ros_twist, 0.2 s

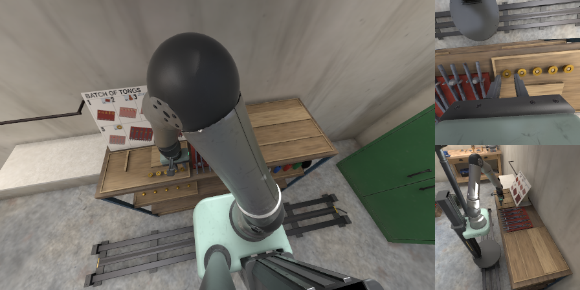R 305 255 55, 0 0 -100, 0 100 0, 28. Base. Camera 0 137 685, 52 -10 -85, -19 -98 0

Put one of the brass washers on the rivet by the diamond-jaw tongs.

twist: {linear: {x: -0.001, y: -0.004, z: -0.026}, angular: {x: 0.00, y: 0.00, z: 0.00}}
gripper: {position: 0.028}
cmd_vel: {linear: {x: 0.000, y: 0.000}, angular: {z: 0.00}}
